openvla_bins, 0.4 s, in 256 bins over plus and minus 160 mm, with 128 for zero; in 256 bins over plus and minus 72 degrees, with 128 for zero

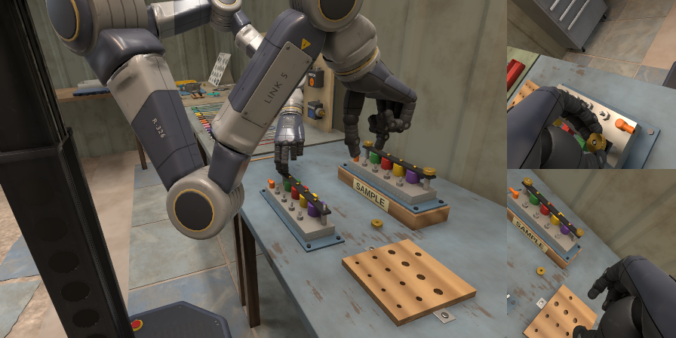R 182 -38 483, 5 91 41, 88 -24 42, 23, tips 15 21 124, 15 73 125, 7 44 74, -10 40 66, -21 39 59. L 83 -7 834, 6 91 41, 21 -41 89, 17, tips 14 -30 124, 23 -62 125, 6 -62 124, -10 -43 56, -22 -42 50. Base. Camera 425, -5 -91 -41

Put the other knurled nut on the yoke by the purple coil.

128 129 127 128 128 128 60 128 128 128 128 128 128 128 128 128 128 128 128 128 128 128 128 128 129 132 183 152 5 128 128 128 128 128 128 128 128 128 128 128 128 128 128 128 128 128 128
